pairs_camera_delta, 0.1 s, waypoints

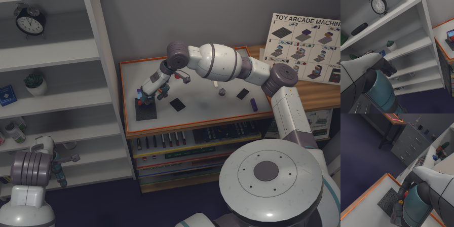R -64 -60 1327, 4 49 87, -93 33 -15, 5, tips 24 40 133, 27 77 135, 9 54 93. L -369 163 982, 0 55 83, 47 73 -49, 119, tips 21 14 152, 30 -130 154, 6 -130 154. Camera 1183, 0 -55 -83

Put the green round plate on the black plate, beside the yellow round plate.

R: position x=+0 y=+1 z=+0 rotation rx=-2.7 ry=+5.2 rz=+8.6 thumb thumb_x=+0 thumb_y=+0 thumb_z=-1 index index_x=+0 index_y=+0 index_z=+0 middle middle_x=+0 middle_y=+0 middle_z=+1 | L: position x=+0 y=+0 z=+0 rotation rx=-0.1 ry=-0.1 rz=+0.0
